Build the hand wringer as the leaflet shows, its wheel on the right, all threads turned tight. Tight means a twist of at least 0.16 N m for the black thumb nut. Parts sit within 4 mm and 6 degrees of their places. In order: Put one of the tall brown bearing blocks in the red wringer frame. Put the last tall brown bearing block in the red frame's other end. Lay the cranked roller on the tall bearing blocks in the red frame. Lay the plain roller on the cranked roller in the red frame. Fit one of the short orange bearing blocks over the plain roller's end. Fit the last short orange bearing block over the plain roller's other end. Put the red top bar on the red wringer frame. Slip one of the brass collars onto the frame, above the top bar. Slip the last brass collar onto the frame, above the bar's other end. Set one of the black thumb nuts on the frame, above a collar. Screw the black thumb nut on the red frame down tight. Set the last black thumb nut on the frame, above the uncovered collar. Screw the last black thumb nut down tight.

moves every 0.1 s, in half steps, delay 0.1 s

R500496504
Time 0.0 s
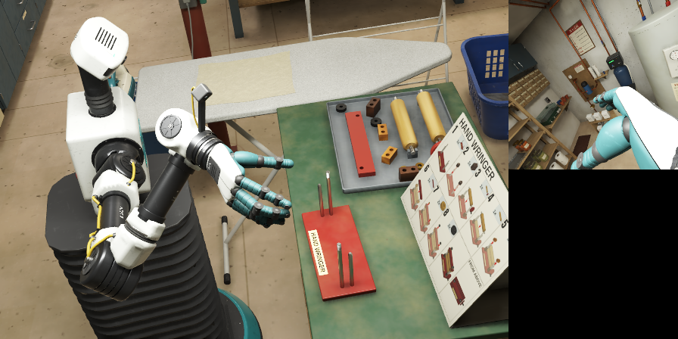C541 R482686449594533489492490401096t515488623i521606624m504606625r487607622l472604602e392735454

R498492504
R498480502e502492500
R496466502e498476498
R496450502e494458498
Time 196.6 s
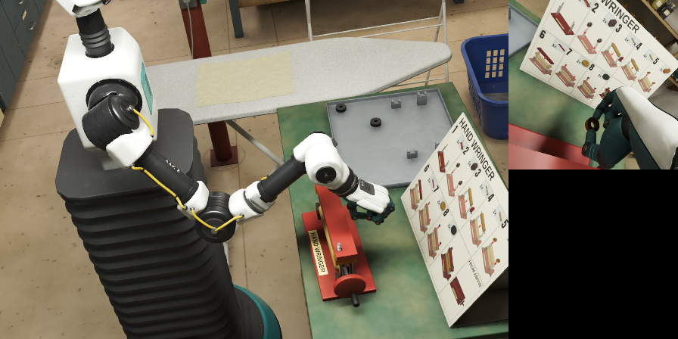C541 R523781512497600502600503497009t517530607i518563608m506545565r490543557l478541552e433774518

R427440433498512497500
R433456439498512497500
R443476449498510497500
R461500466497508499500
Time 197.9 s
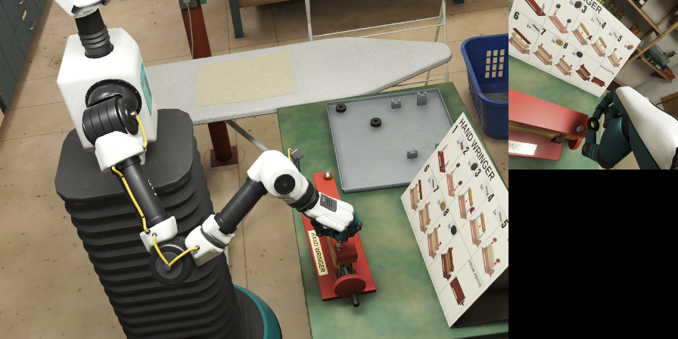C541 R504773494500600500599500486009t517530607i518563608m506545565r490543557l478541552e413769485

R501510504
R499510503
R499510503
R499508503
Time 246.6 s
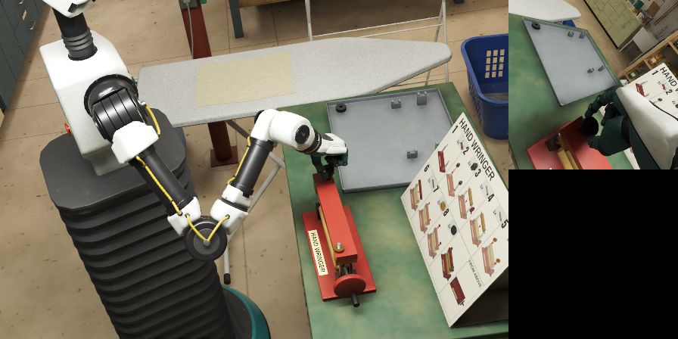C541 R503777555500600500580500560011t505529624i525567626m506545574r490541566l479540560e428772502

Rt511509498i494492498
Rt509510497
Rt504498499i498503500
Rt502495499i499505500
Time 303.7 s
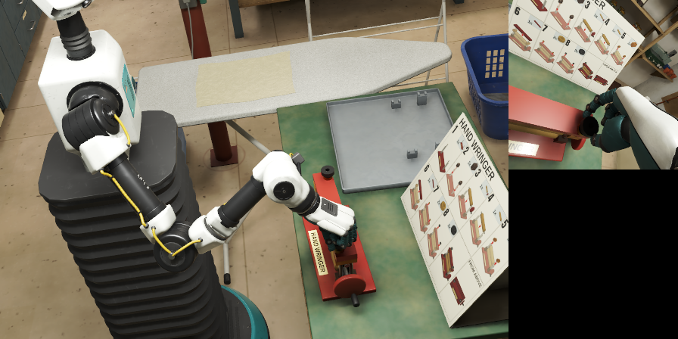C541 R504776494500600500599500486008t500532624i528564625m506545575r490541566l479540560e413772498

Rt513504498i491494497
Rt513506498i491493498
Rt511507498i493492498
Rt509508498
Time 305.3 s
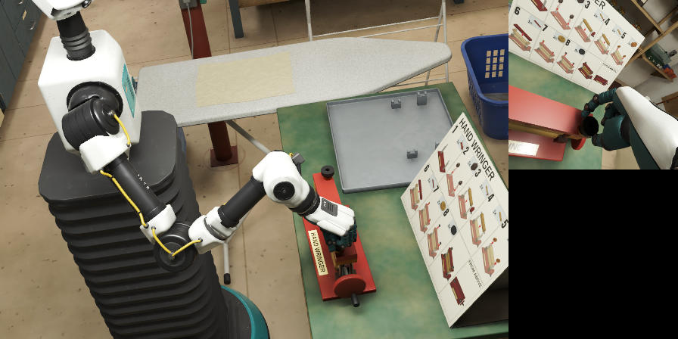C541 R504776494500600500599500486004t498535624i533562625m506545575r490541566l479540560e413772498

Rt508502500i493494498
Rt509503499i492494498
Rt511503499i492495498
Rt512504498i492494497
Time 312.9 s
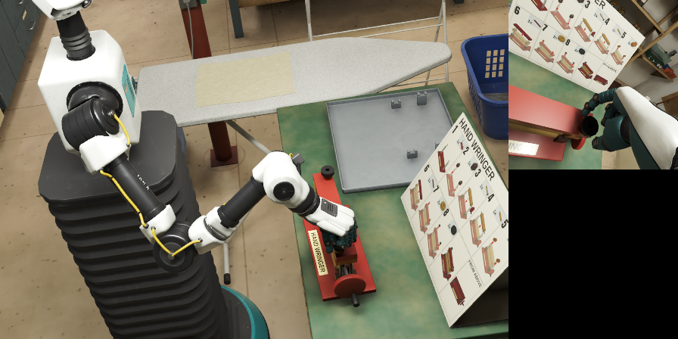C541 R504776494500600500599500486006t496532624i533563625m506545575r490541566l479540560e413772498

Rt508504500i494493498
Rt508502500i495494498
Rt509502500i494495498
Rt510502499i493496498
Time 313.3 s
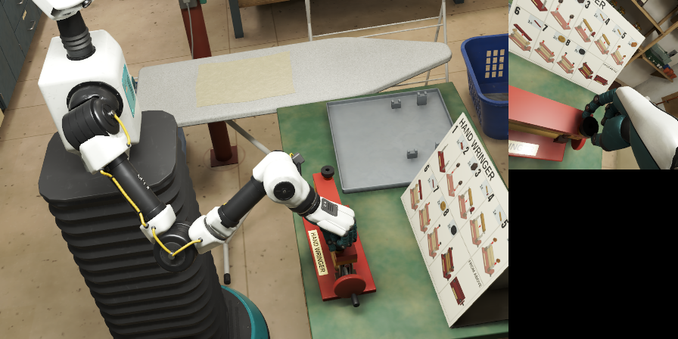C541 R504776494500600500599500486005t500534624i530562625m506545575r490541566l479540560e413772498

Rt511502499i491496498
Rt513503498i491495498
Rt512505498i491493498
Rt511507498i493492498
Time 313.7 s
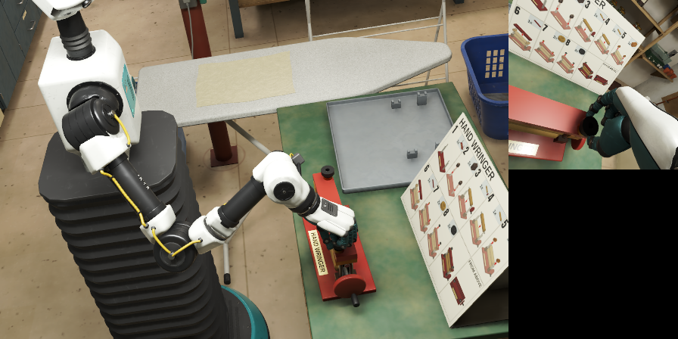C541 R504776494500600500599500486013t507528624i522567625m506545575r490541566l479540560e413772498

Rt509508498
Rt504497500i498503500
Rt502494500i499506500
Rt500495500
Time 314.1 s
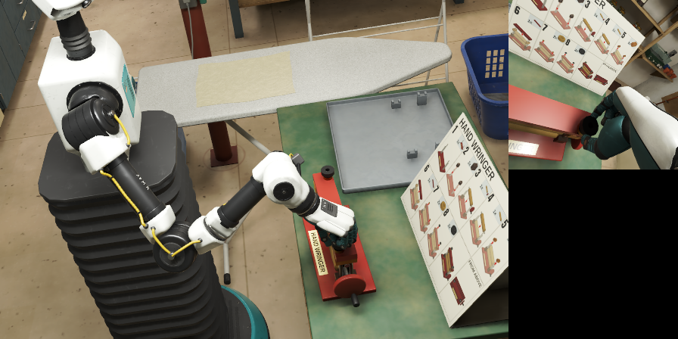C541 R504776494500600500599500486017t515525624i514569625m506545575r490541566l479540560e413772498

Rt493497500i506503500
R499498503t485502500i514498500
Rt480507500i518493500
Rt485510500i514490500
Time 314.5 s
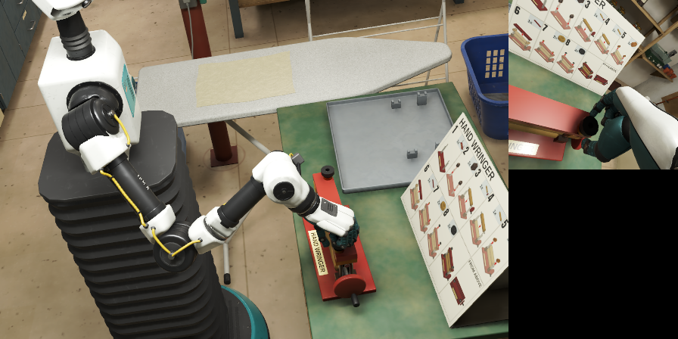C541 R504776494500600500599500486023t509521624i521573626m506545575r490541566l479540560e413772498

Rt494510499i506490499
Rt504511499i498490498
Rt508511499i494490497
Rt509506500i494492498
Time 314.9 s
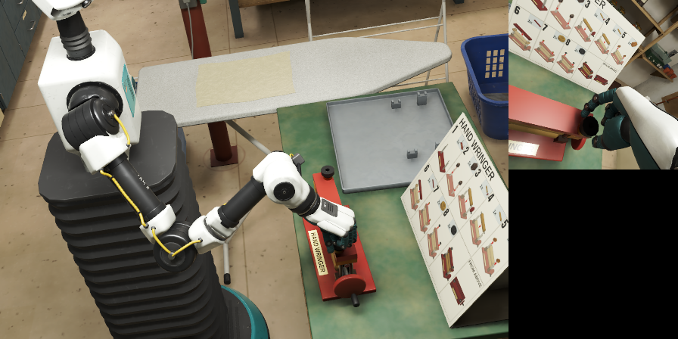C541 R504777494500600500599500486005t497534624i533562625m506545575r490541566l479540560e413772499

Rt508504500i494494498
Rt509503500i494494498
R497496502t510503499i493495498
Rt512503499i492495498
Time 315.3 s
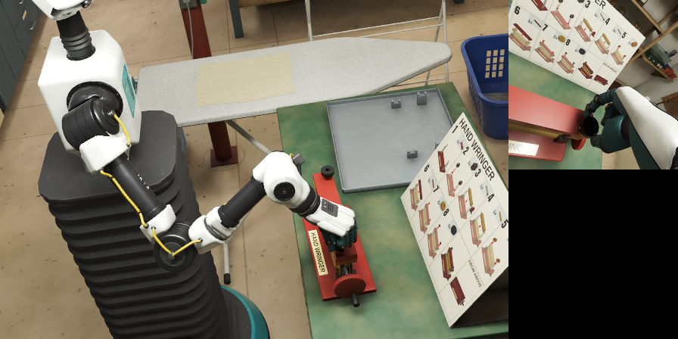C541 R504777494500600500599500486008t500531624i529564625m506545575r490541566l479540560e413772499

Rt513504498i491495497
Rt513505498i491494497
Rt512507498i492492498
Rt510508498
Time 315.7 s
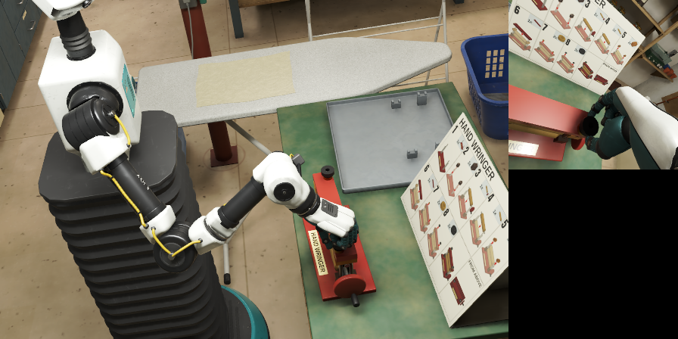C541 R504777494500600500599500486015t511527624i518569625m506545575r490541566l479540560e413772498

Rt505498500i496501500
Rt503495500i498504500
Rt502494500i499505500
Rt497496500i503503500
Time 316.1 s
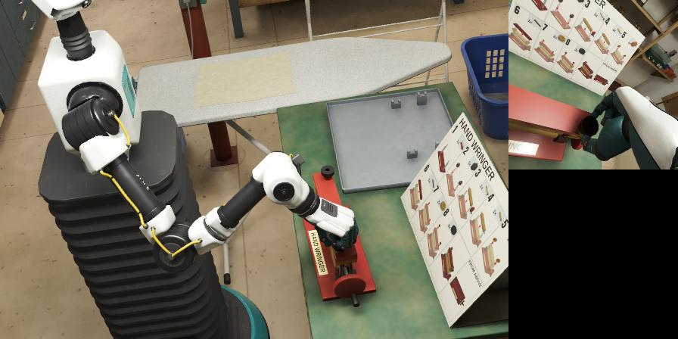C541 R504777494500600500599500486021t516522624i514572625m506545575r490541566l479540560e413772498

Rt488500500i511500500
Rt481505500i517494500
Rt482509500i517491500
Rt490510500i509491500
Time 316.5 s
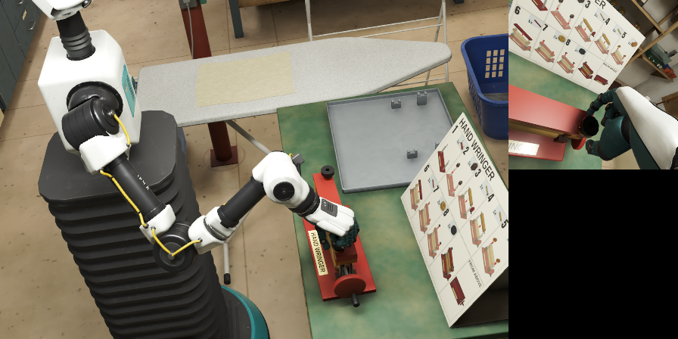C541 R504777494500600500599500486017t498525624i531569626m506545575r490541566l479540560e413772498

Rt500511500i500491499
Rt507511499i494490498
Rt509510499i494490497
Rt508504500i495492498
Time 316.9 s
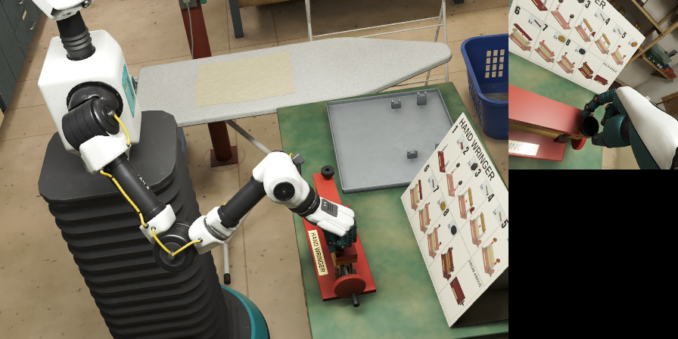C541 R504777494500600500599500486004t498535624i532562625m506545575r490541566l479540560e413772498

Rt508502500i494493498
Rt510502500i493495498
Rt511502499i492495498
Rt511503498i491494497
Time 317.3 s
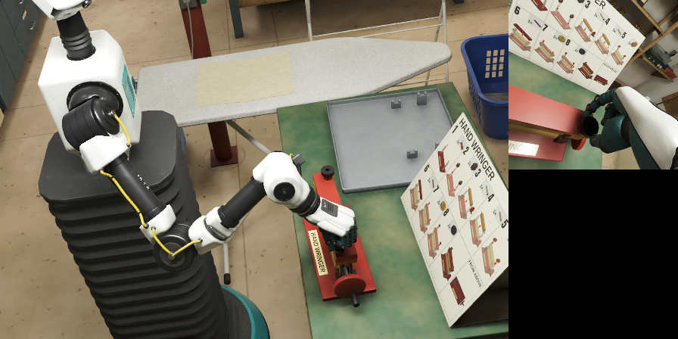C541 R504777494500600500599500486009t503531624i527566626m506545575r490541566l479540560e413772498

Rt512504498i491494497
Rt512506498i492493498
Rt510507498i494492498
Rt508508497
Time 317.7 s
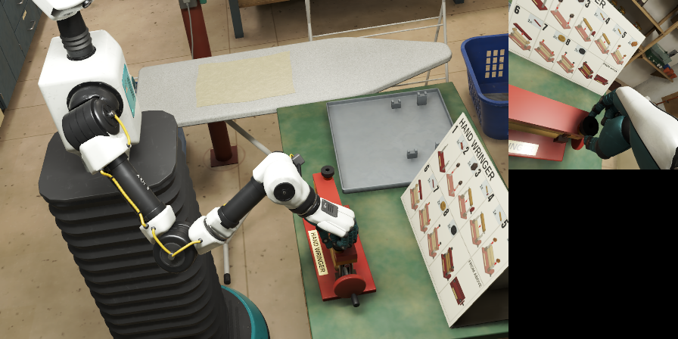C541 R504777494500600500599500486015t513527624i517569625m506545575r490541566l479540560e413772498

Rt503496500i497503500
Rt502493500i499505500
Rt499494500i501505500
Rt491497500i508502500
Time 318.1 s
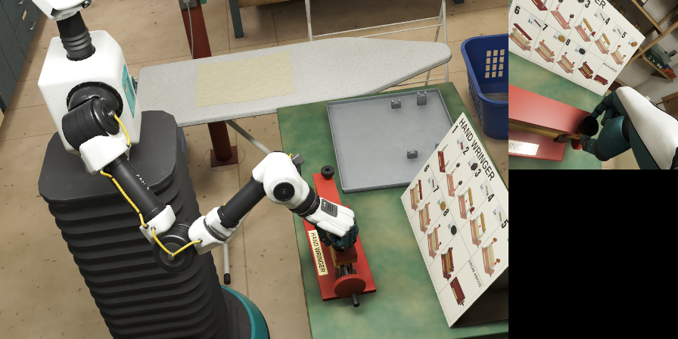C541 R504777494500600500599500486022t516522624i515573625m506545575r490541566l479540560e413772498

Rt483503500i515497500
Rt481508500i518492500
Rt486510500i512491500
Rt496510500i504491499
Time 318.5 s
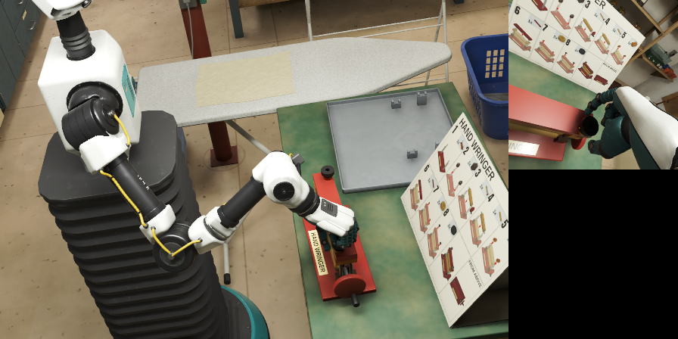C541 R504777494500600500599500486014t496527624i533567626m506545575r490541566l479540560e413772498

Rt505511499i496490498
Rt509511499i494489497
Rt508505500i494493498
Rt507502500
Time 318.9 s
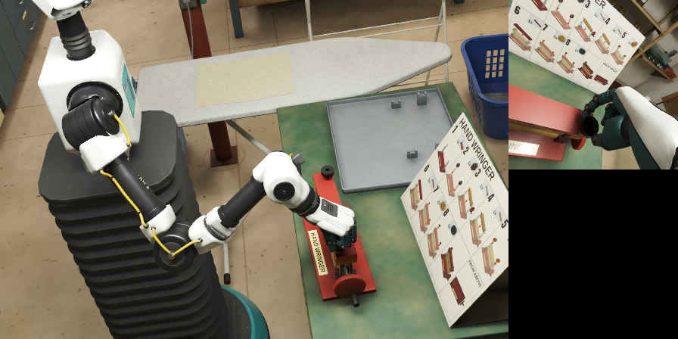C541 R504777494500600500599500486003t499535624i532561625m506545575r490541566l479540560e413772498

Rt508502500i493495498
Rt510502499i493496498
Rt511502499i491496498
Rt512504498i491495498
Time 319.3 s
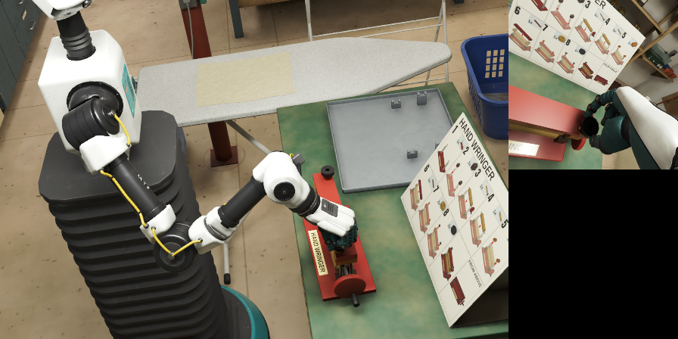C541 R504777494500600500599500486010t504530624i526566625m506545575r490541566l479540560e413772498

Rt512505498i491494498
Rt511507498i493492498
Rt509508498
Rt504498500i497502500
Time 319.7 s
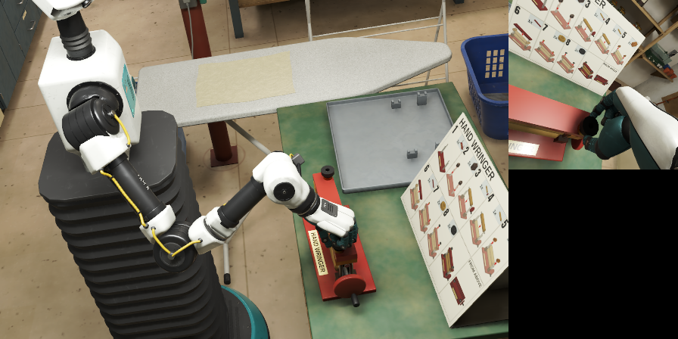C541 R504777494500600500599500486016t514526624i515568625m506545575r490541566l479540560e413772498

Rt502495500i499505500
Rt501494500i500506500
Rt495496500i505504500
Rt486501500i512499500
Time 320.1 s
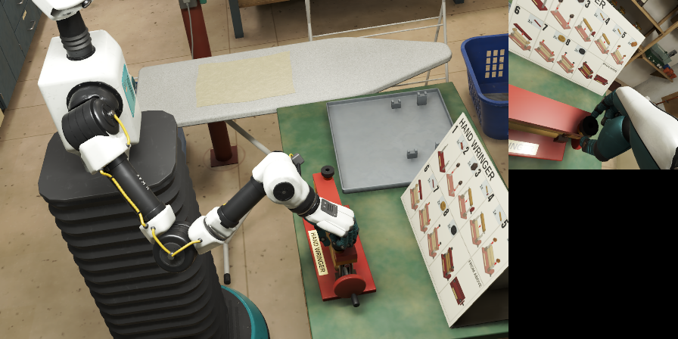C541 R504777494500600500599500486024t515521624i515574625m506545575r490541566l479540560e413772498

Rt481507500i518493500
Rt483510500i516491500
Rt492510499i507491499
Rt502511500i499490499
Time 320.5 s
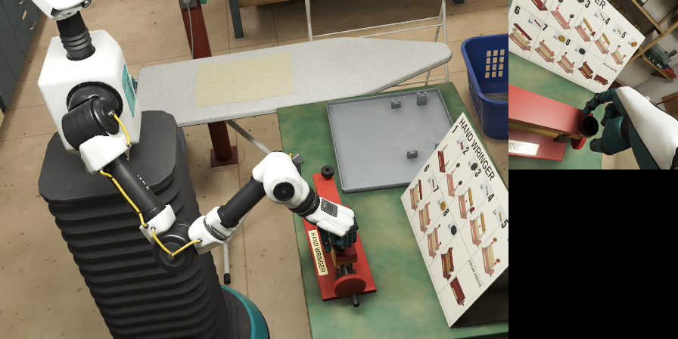C541 R504777494500600500599500486011t495529624i534565625m506545575r490541566l479540560e413772498

Rt508511500i494489498
Rt509507500i494492498
Rt508504500i494493498
Rt508503499i494494498
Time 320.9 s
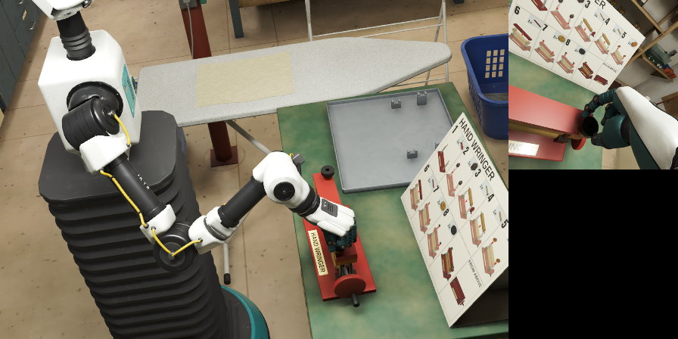C541 R504777494500600500599500486005t499534624i531562625m506545575r490541566l479540560e413772498

Rt510503499i493495498
Rt512503499i492495498
Rt513504498i491495497
Rt513505498i491494497
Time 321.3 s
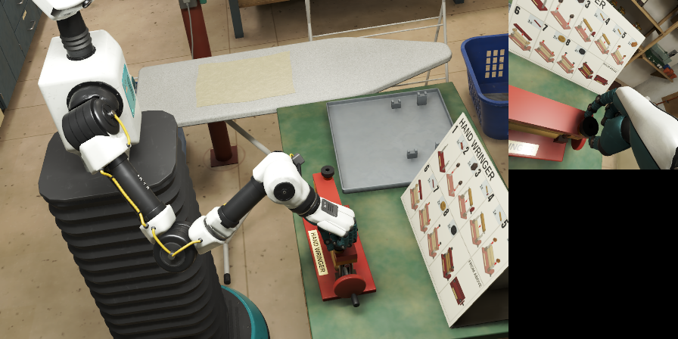C541 R504777494500600500599500486012t505529624i524567626m506545575r490541566l479540560e413772498

Rt512507498i492492498
Rt510508498
R498496504t505498500i496501500
Rt503496500i498503500
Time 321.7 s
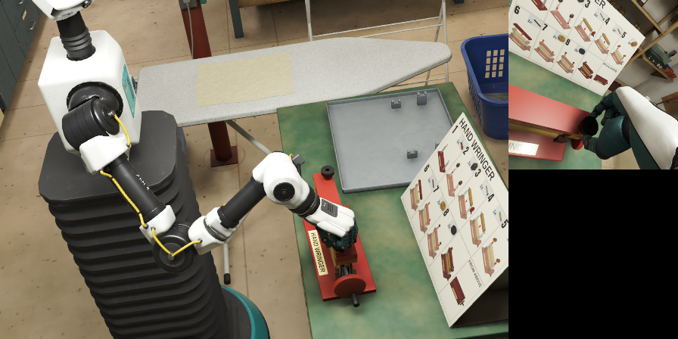C541 R504777494500600500599500486016t514526624i516569626m506545575r490541566l479540560e413772498

Rt503494500i499505500
Rt499496500i502504500
Rt490499500i509501500
Rt482504500i516496500
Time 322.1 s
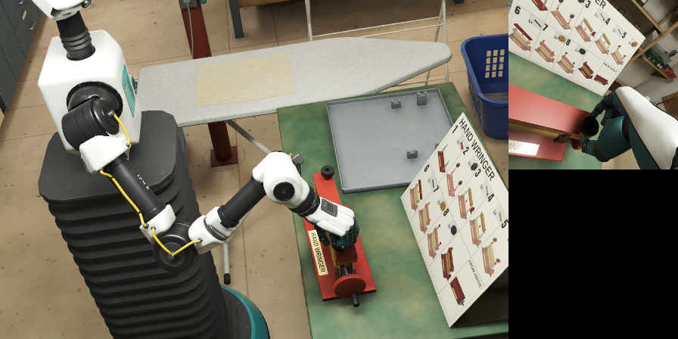C541 R504777494500600500599500486024t515521624i516574626m506545575r490541566l479540560e413772499

Rt481509500i518491500
Rt488510499i511491499
Rt498511500i502490499
Rt506511499i495490498
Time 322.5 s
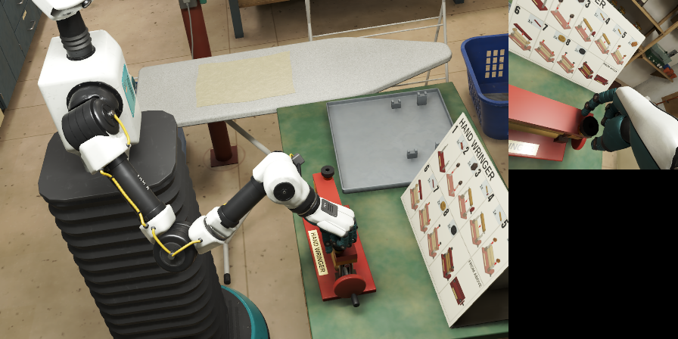C541 R504777494500600500599500486011t495529624i534565625m506545575r490541566l479540560e413772499

Rt508510499i493490498
Rt508505500i494493498
Rt508503500i494494498
Rt510502500i494494498
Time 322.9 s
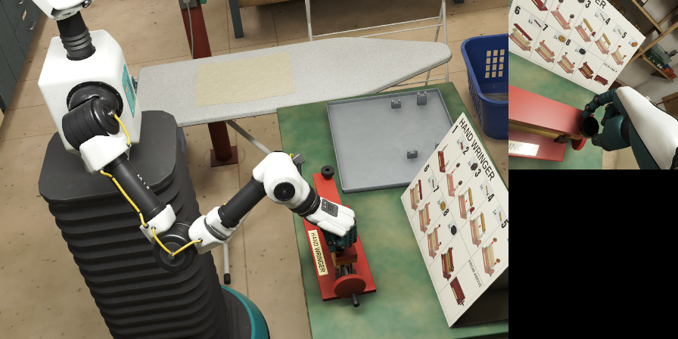C541 R504777494500600500599500486005t498534624i531563625m506545575r490541566l479540560e413772499

Rt511503499i493495498
Rt512503498i492495497
Rt512504498i491494497
Rt512506498i491493498
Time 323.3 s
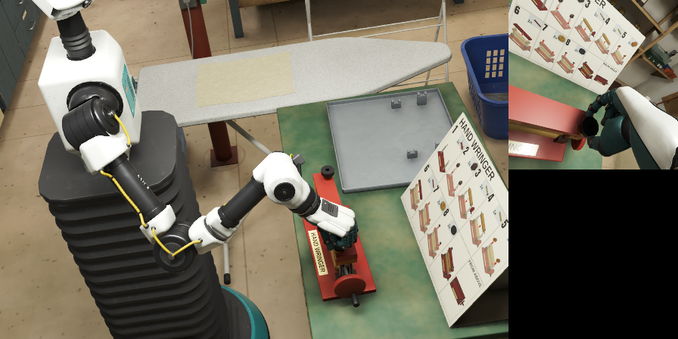C541 R504777494500600500599500486013t507528624i523567625m506545575r490541566l479540560e413772498

Rt511507498i493492498
hold
Rt504497500i498503500
Rt502494500i499506500
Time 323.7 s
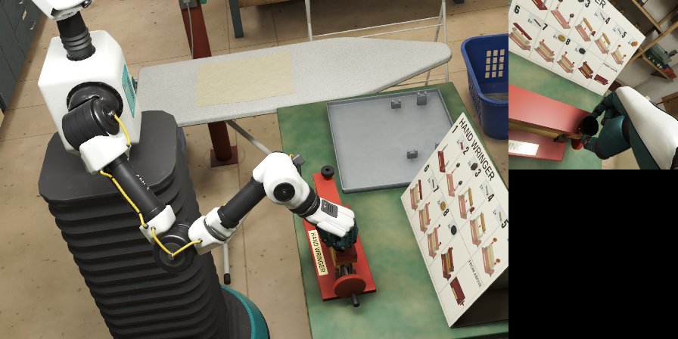C541 R504777494500600500599500486016t515526624i515569625m506545575r490541566l479540560e413772498

Rt500494500
Rt493496500i506503500
R498498501t485502500i514498500
Rt480507500i518492500
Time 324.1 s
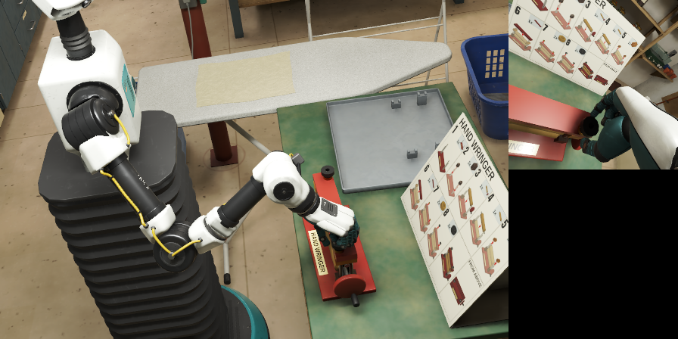C541 R504777494500600500599500486024t512520624i518574625m506545575r490541566l479540560e413772499

Rt485510500i514490500
Rt494510499i506490499
Rt503511499i497490498
Rt508511499i493490498
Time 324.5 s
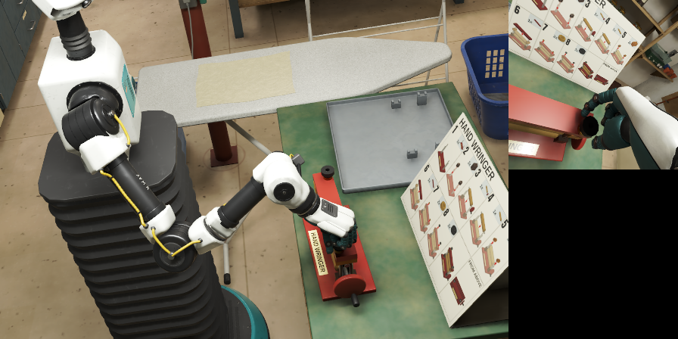C541 R504777494500600500599500486006t496533624i533562625m506545575r490541566l479540560e413772498

Rt509506500
Rt507503500i495494498
Rt508502500i494495498
Rt510502499i493496498
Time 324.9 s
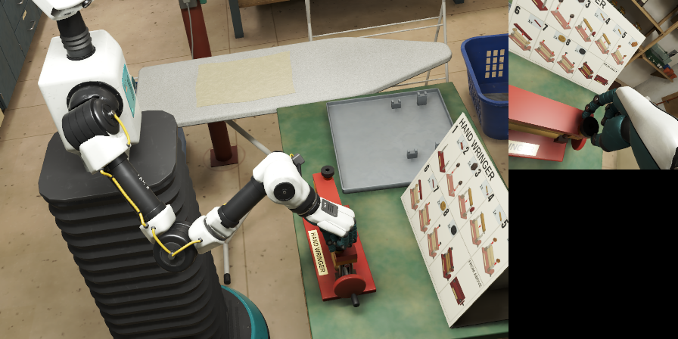C541 R504777494500600500599500486005t499534624i531562625m506545575r490541566l479540560e413772499

Rt511502499i492496498
Rt512503498i491495497
Rt512505498i491494498
Rt511507498i492493498
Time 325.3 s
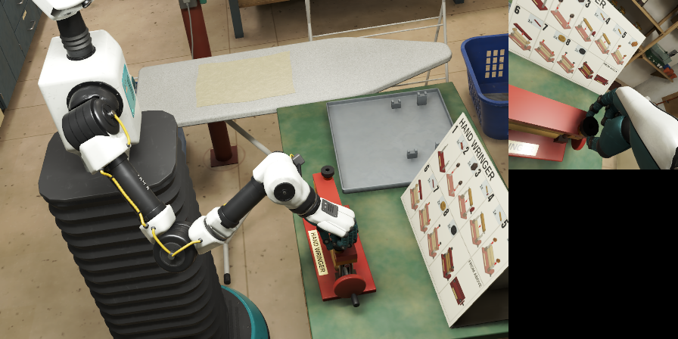C541 R504777494500600500599500486014t509527624i520567625m506545575r490541566l479540560e413772498

Rt510508498
Rt505498500i497502500
Rt503495500i499505500
Rt501495500i499506500
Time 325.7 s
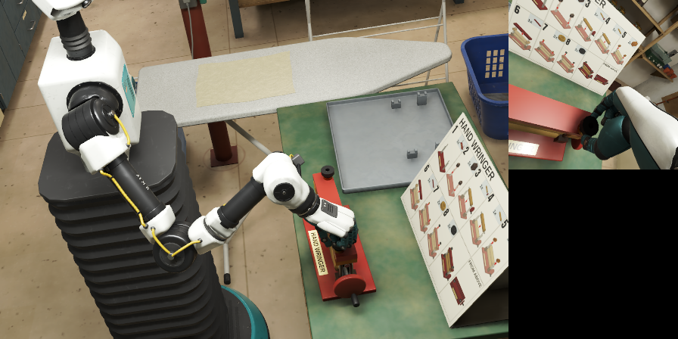C541 R504777494500600500599500486019t516524624i514570625m506545575r490541566l479540560e413772498

Rt496496500i503504500
Rt488500500i511500500
Rt481505500i517494500
Rt481509500i517491500
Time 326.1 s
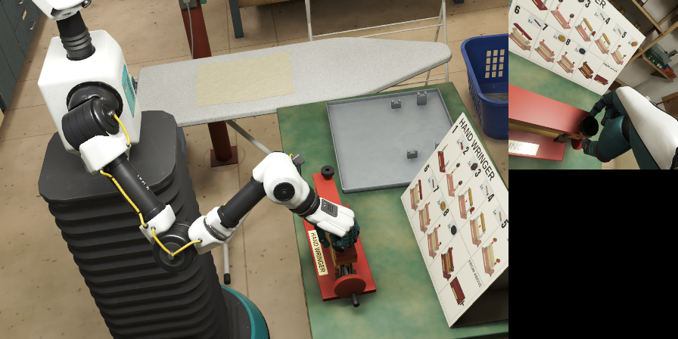C541 R504777494500600500599500486022t505522624i525572625m506545575r490541566l479540560e413772498

Rt490510500i510491500
Rt500511500i500490499
Rt507512499i494489498
Rt508510499i493490498
